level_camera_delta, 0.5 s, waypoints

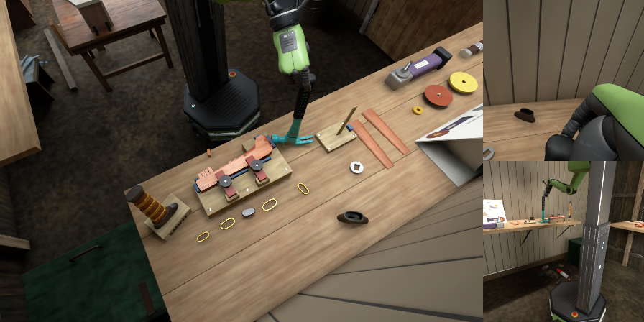R 157 496 450, 41 91 -2, -6 0 -100, 12, tips 15 26 124, 17 62 126, 6 45 63, -10 43 55. Base. Camera 1623, -1 90 43, 100 1 0

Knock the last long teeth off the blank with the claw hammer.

R504495501499487512488t504522493i502479492m500500500r500499501 B500500500
